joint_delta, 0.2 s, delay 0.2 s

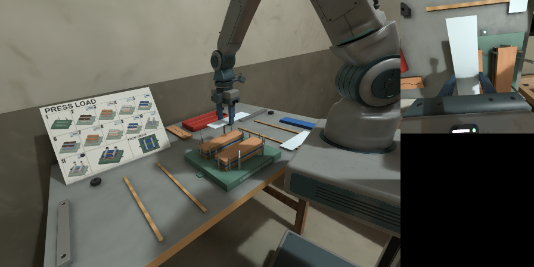R joints -33 26 -33 124 24 36 86, 464 36 136, 0 0 -100, -97 22 0, 54. Torso joints 585. Base. Camera 61 612 404, 63 -65 -42, -75 -66 -10

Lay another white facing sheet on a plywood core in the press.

R429523523495519483578494 B500500500
